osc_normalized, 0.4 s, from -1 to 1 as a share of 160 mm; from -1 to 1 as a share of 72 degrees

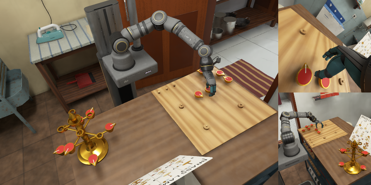R 501 322 67, 0 0 -100, 93 -37 0, 49, tips 12 8 105, 18 70 105, 3 70 106. Base. Camera 1012 -267 830, -66 24 -71, 44 89 -12

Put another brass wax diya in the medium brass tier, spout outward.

[-0.456, 0.348, 0.030, 0.000, 0.000, 0.000, -0.24, 0.000, 0.000, 0.000, 0.000, 0.000, 0.000, 0.000, 0.000, 0.000, 0.000, 0.000, 0.000]
